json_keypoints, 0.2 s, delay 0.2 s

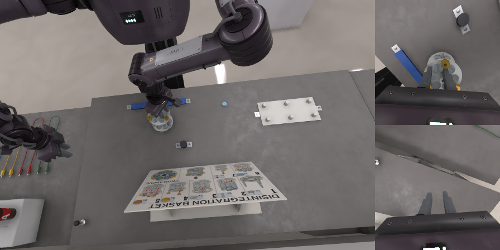R 420 -386 157, 0 0 -100, -94 -35 0, 25. L 294 -22 95, 0 0 -100, 77 -63 0, 24. Base. Camera 673 86 790, -40 -2 -92, 14 99 -9
{"right": {"points": [419.6, -385.3, 277.4, 440.7, -377.7, 157.4, 398.9, -393.5, 157.3]}, "left": {"points": [294.7, -22.4, 214.9, 311.6, -36.4, 94.9, 277.3, -8.1, 95.0]}, "base": [0.0, 0.0, 0.000]}

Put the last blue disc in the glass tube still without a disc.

{"right": {"points": [419.7, -385.3, 277.4, 440.7, -377.7, 157.4, 398.9, -393.5, 157.4]}, "left": {"points": [290.8, 4.1, 258.2, 308.0, -15.5, 138.2, 273.3, 22.6, 138.1]}}
